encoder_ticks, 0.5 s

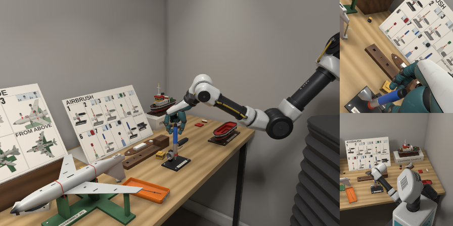R joints 29 7 91 -7 -85 20, 570 -312 156, -1 0 -100, 92 -39 -1, 23, tips 15 28 124, 24 65 125, 7 66 125, -10 40 66, -21 39 60. Torso joints 399. Base. Camera 641 625 538, -5 -95 -31, -100 5 0
2381,2123,3079,1964,1080,2274,23,15,28,124,24,65,125,7,66,125,-10,40,66,-21,39,60,399,0,0,2048

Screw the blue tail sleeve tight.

2456,2302,2984,2571,1019,1599,23,14,28,124,24,65,125,7,66,125,-10,41,65,-21,39,60,399,0,0,2048
